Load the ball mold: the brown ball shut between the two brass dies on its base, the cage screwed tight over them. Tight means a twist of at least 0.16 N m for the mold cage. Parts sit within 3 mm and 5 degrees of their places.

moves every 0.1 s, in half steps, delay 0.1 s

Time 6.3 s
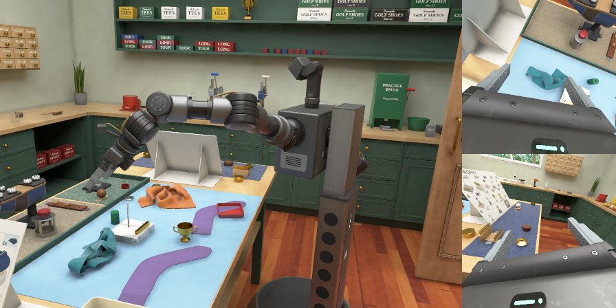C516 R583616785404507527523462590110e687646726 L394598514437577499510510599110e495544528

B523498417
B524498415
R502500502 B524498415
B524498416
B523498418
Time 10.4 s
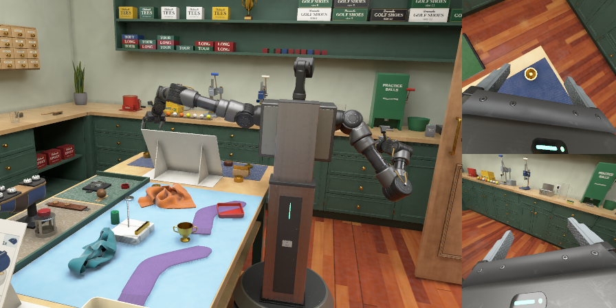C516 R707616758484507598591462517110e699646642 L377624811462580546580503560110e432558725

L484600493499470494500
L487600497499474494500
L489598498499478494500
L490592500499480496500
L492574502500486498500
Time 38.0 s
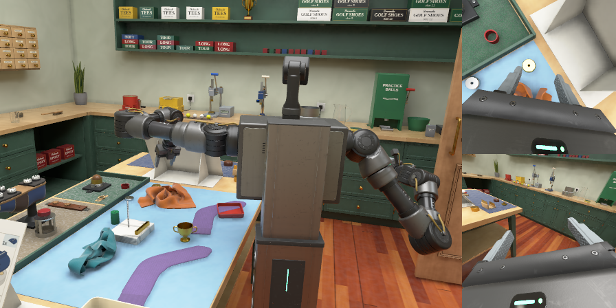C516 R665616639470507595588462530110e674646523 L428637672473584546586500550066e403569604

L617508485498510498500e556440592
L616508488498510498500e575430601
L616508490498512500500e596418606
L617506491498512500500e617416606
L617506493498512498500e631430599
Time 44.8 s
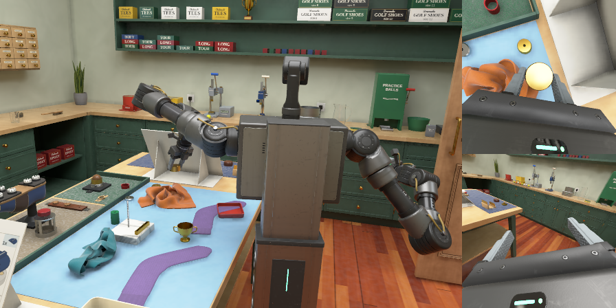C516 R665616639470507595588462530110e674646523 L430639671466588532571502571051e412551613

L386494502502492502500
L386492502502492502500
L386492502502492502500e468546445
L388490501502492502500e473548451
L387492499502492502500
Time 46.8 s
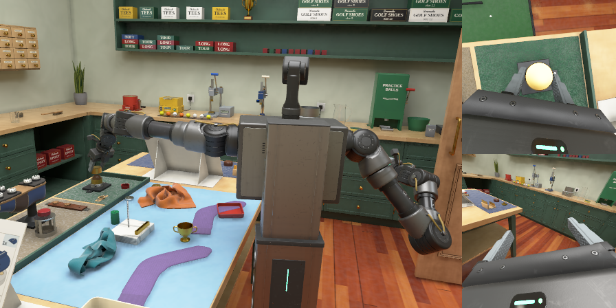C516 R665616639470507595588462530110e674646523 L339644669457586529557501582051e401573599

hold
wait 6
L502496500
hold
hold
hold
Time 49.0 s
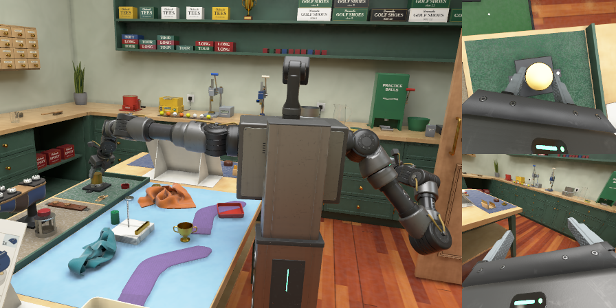C516 R665616639470507595588462530110e674646523 L339652670457586529557500582051e401576600

hold
hold
hold
hold
hold
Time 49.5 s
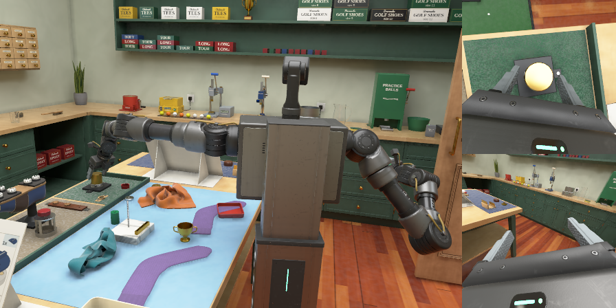C516 R665616639470507595588462530110e674646523 L339653670457586529557500582075e401576600

hold
hold
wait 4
L503478497500498500500
L507454492500496498500
L511426483501492496500
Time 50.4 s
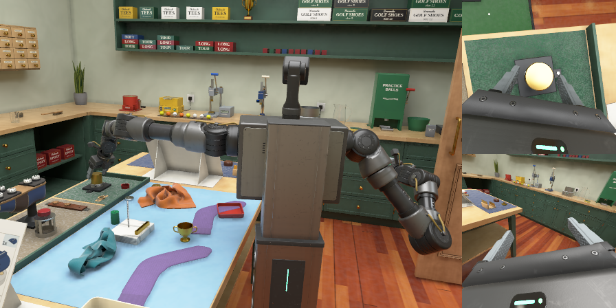C516 R665616639470507595588462530110e674646523 L339652669457586529556501583075e401575599

L514412468501488494500
L509426439501486494500
L503452409502484491500
L495478391502484491500
L492494387503484493500
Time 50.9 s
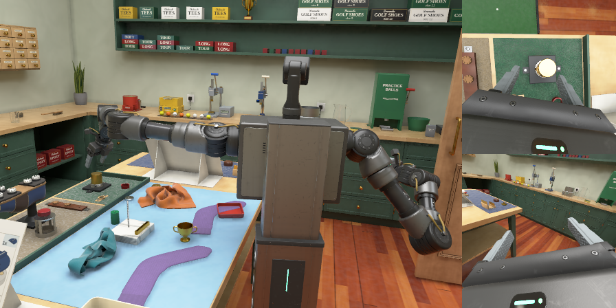C516 R665616639470507595588462530110e674646523 L342634657459587526548497588075e397573585

L494502405501488496500
L498502423501490496500
L498500435501492496500
L496500431501490496500e500512451
L496500423501488494500e502494440
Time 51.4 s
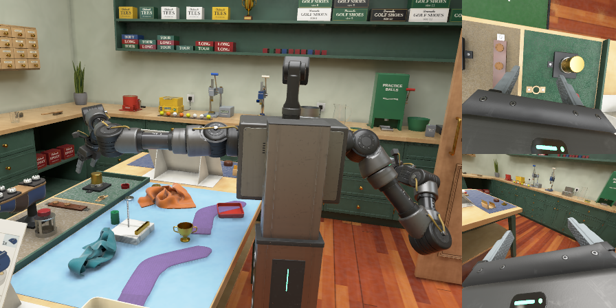C516 R665616639470507595588462530110e674646523 L340633633460589524537492592075e395583564

L496500413501488494519e504484432
L498496404501484494500e507480427
L500496394500480490500e510474424
Re500498500 L504496385499476486500e515462425
L506494382500472482500e518454433
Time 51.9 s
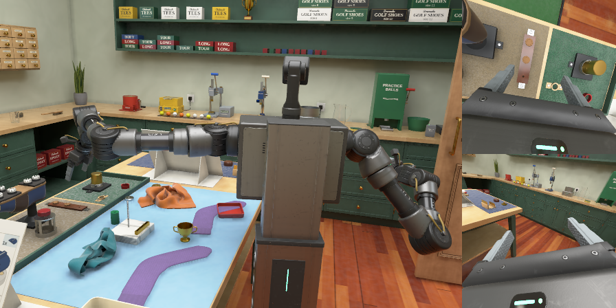C516 R665616639470507595588462530110e673646523 L339632611463591519525490596094e397579548

L508492384498468480500e517450447
L511490389498468480500e517450455
L512492395497468478500e519444463
L512494395497468478500e518440472
L512492395495466478500e521434481
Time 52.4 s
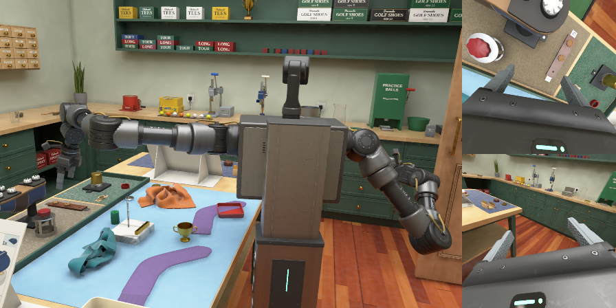C516 R665616639470507595588462530110e673646523 L342631578477597509493490599094e402563532

L514490395495466478500e518436490
L515490397497468478500e516440499
L514490401497470478500e514448507
L510492414496474482500e507460515
L507492435497478486500e505472515
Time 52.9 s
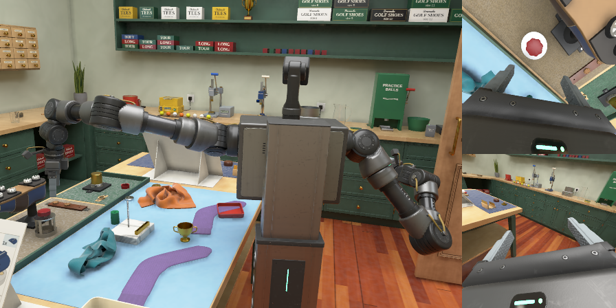C516 R665616639470507595588462530110e674646523 L345628551495600502463497593094e406548532

L505496464498456492500e501480514
L503498485499418496500e502480512
L502502498500394498500e503490505
L500500500500388500500e500496502
L500500500500388500500e500500500
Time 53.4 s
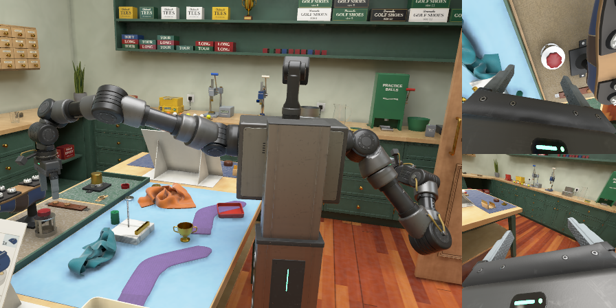C516 R665616639470507595588462530110e674646523 L346627545500600500415500553094e406545535

L500500500500388500500e500500500
L500500500500386500500e500500500
L500498500500386500500e500498500
L500500500500388500500e502498500
L500500500500388500500e500502500
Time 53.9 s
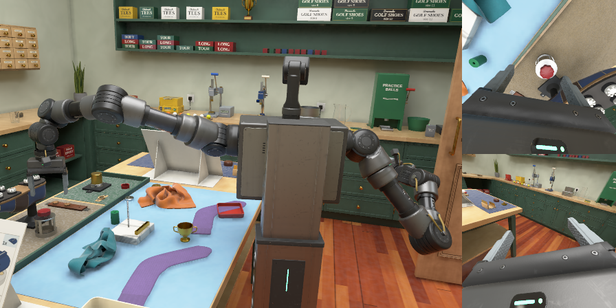C516 R665616639470507595588462530110e674646523 L345627545500600500406500465094e407545535

L502500500500388500500e500500500
L500500500500388500500e500502500
L491508504500420500500
L478520511502462500500
L463538518
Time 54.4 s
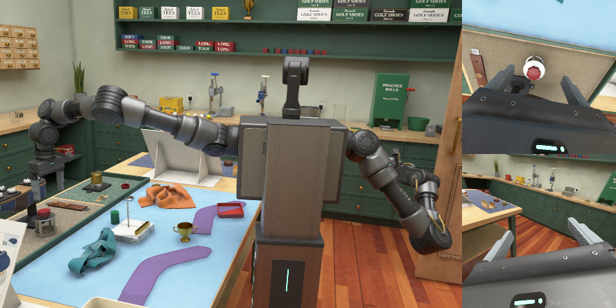C516 R665616639470507595588462530110e674646523 L345628545500600500473500404094e406546535

L453554520
L461562519
L478560511
L493538504
L498514500
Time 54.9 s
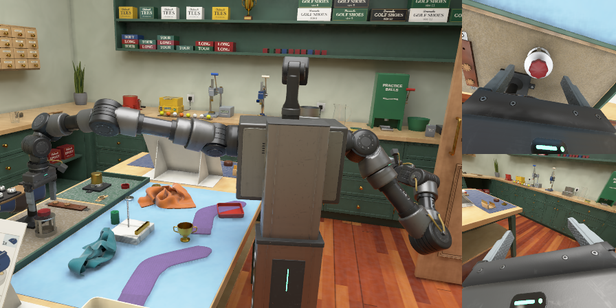C516 R665616639470507595588462530110e674646523 L336641549500600501477501403094e399559547

hold
hold
L500500500
hold
hold
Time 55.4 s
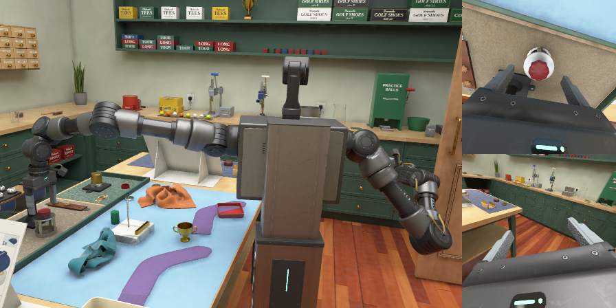C516 R665616639470507595588462530110e674646523 L336643550500600501477501403094e399560547

hold
L502512500498500500471
L502526500
L502532502
L502528500
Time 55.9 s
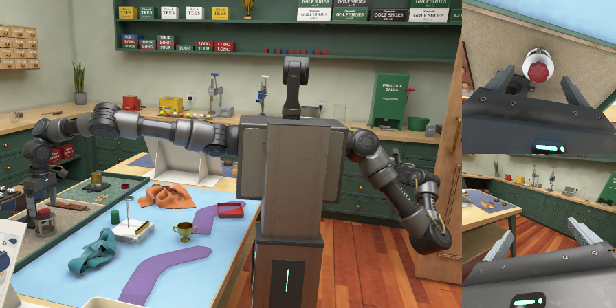C516 R665616639470507595588462530110e674646523 L336646549500600500477500403094e398561547

L502516502
hold
L500500500
L500500500500500500466
hold
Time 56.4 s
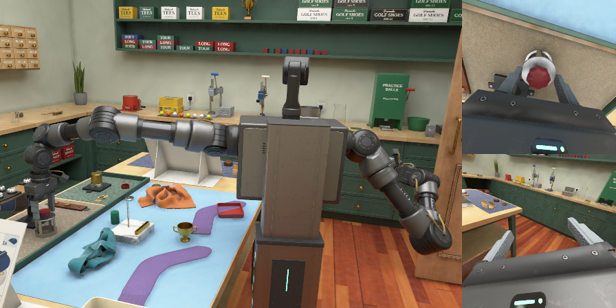C516 R665616639470507595588462530110e674646523 L336649549500600500477500403065e398563546

L500500500
hold
hold
hold
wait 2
L500478500
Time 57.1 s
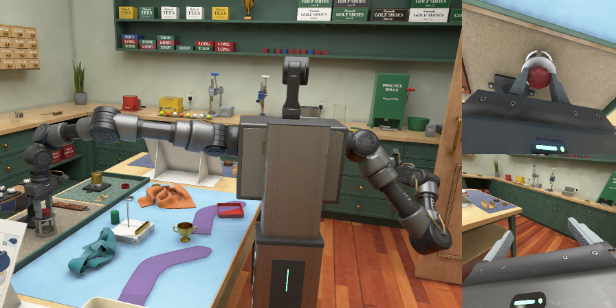C516 R665616639470507595588462530110e674646523 L336650550500600500477500403041e398563546

L500454500
L503426503
L507406513
L515404532e513432514
L522414555e517426515
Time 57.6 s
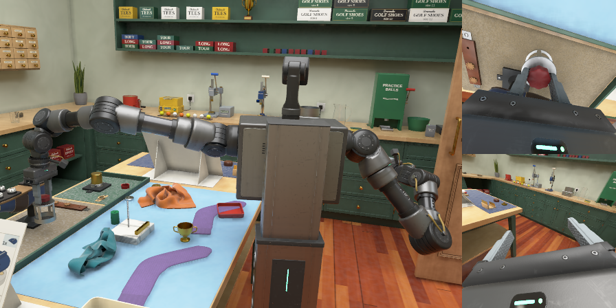C516 R665616639471507595588462530110e674646523 L337631552500600500477500403041e400552548

L528436576e517436515
L536458591e515448515
L539474596e510462518
L536480593e508472519
L530486573e504480520
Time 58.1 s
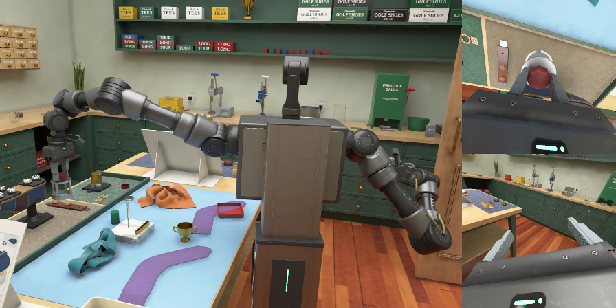C516 R665616639471507595588462530110e674646523 L346621575500600499477499403041e404539552

L521490553e504482520
L512494526e503488514
L504498509
hold
hold
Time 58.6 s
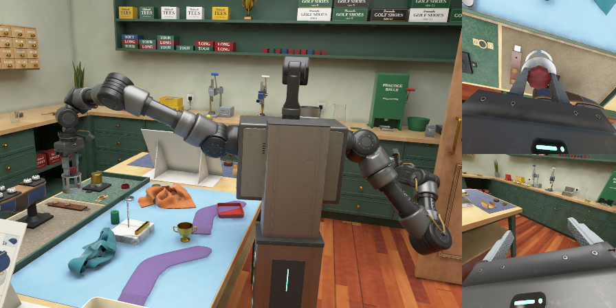C516 R665616639470507595588462530110e674646523 L349620582500600500477500403041e405537555

hold
L502496500 B504500500
B514500500
B529500499
B542500497
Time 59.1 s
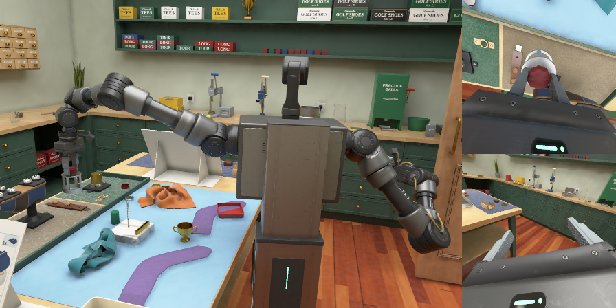C516 R665616644470506595587462530110e674646530 L349619585500600501477501403041e405537559

B552500497
B557499497
B557499498
B553500500
L501496496500500500500 B545500502
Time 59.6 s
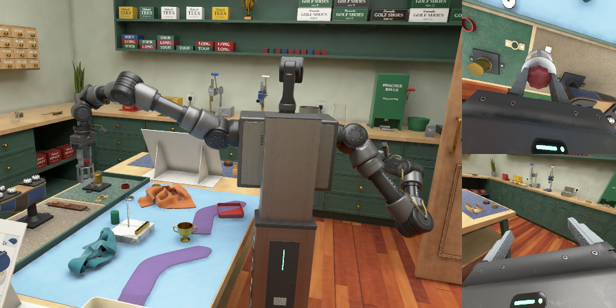C516 R666616672471507595588462530110e675646552 L351620615500600500476500403041e406537585

B531500500
B517500499
hold
hold
hold
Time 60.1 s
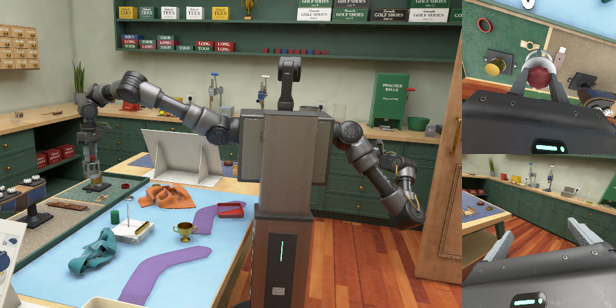C516 R667616683471507595588462530110e676646567 L351620626500600500476500403041e407537599

hold
hold
hold
hold
hold
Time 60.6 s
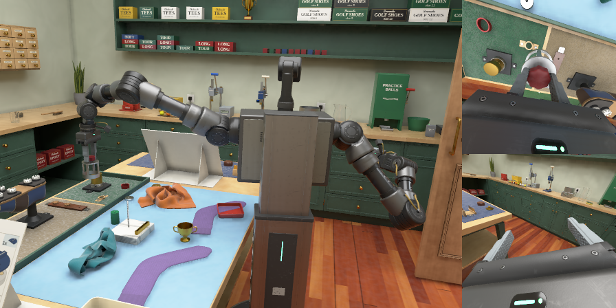C516 R667616683470507595588462530110e676646567 L351620626500600500477500403041e407537599

hold
hold
L496498521
L489500543
L482504571500498500500
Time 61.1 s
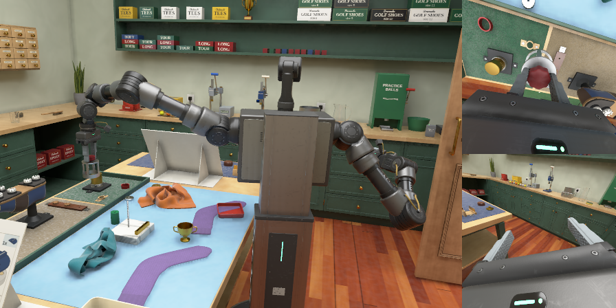C516 R667616683470507595588462530110e676646567 L350620630500600500477500403041e406538603

L476506591
L476506597500498500500
L477506595500498502500
L476504591500496502500e508522603
L478504589
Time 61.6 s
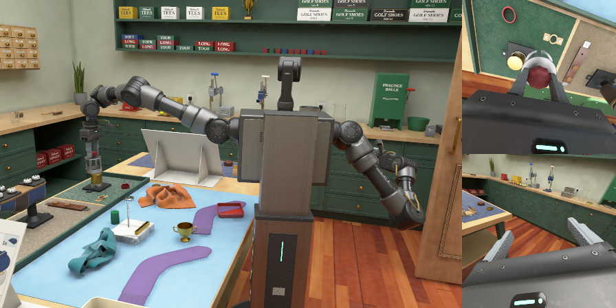C516 R667616683470507595588462530110e676646567 L344622654500600499479499402041e405544629

L479508586
L482520571
L488524548502498502500
L494514522
hold
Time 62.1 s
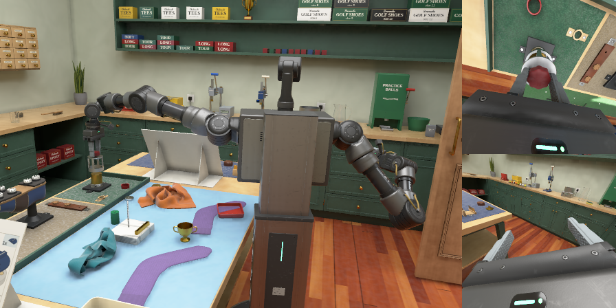C516 R667616684470507595588462530110e675646567 L340627669500600499481499402041e407553645

hold
L502496500
hold
hold
hold
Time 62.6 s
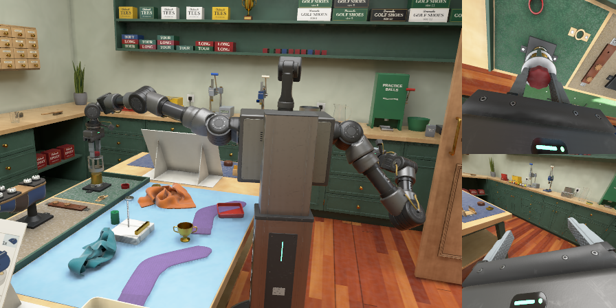C516 R667616683470507595588462530110e675646567 L340627669500600500481500402041e407553645

hold
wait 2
L502520498500502500500
L502544498
L502558498
L500556498500500498500
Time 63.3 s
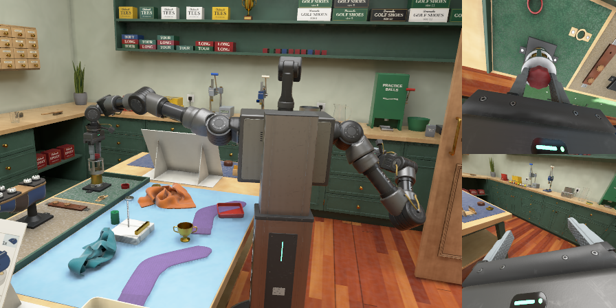C516 R667616683470507595588462530110e675646567 L340633669500600500480500402041e405557644

L500544500
L502530500
L502522500
L502518500
L500510500
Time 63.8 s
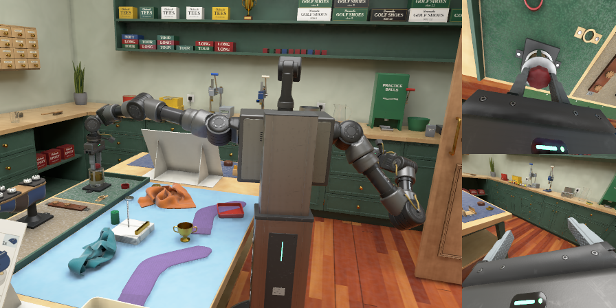C516 R667616683470507595588462530110e675646567 L340643669500600500480500402041e404562644

hold
L502498500
hold
hold
L502498500500516500500
L500498500500536500500
